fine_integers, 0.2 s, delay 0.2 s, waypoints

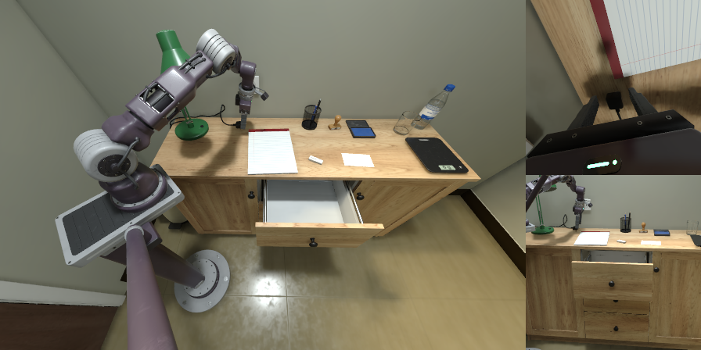R 619 201 857, -1 23 -97, -71 -69 -16, 66. Camera 162 -406 1380, 43 44 -79, 72 -70 0
61877,20087,85701,-27014,11221,1510,6648

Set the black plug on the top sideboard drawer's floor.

60761,21825,83373,-26868,11483,1484,6648
